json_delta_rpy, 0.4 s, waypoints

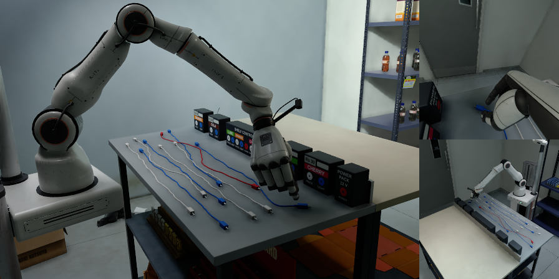R 556 -428 51, 28 -27 -92, -77 -63 -5, 6, tips 21 47 176, 23 86 178, 9 62 105, -14 57 94, -30 55 84. Base. Camera -206 -1062 492, 57 77 -28, 80 -61 -4

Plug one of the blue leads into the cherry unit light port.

{"arm": {"position": {"x": 6.5, "y": -16.7, "z": -33.1}, "thumb": {"thumb_x": 0.1, "thumb_y": -0.2, "thumb_z": 0.0}, "index": {"index_x": -0.1, "index_y": -0.1, "index_z": -0.1}, "middle": {"middle_x": -0.1, "middle_y": 0.1, "middle_z": 0.2}, "ring": {"ring_x": -0.1, "ring_y": 0.0, "ring_z": 0.1}, "little": {"little_x": -0.1, "little_y": -0.1, "little_z": 0.3}}}
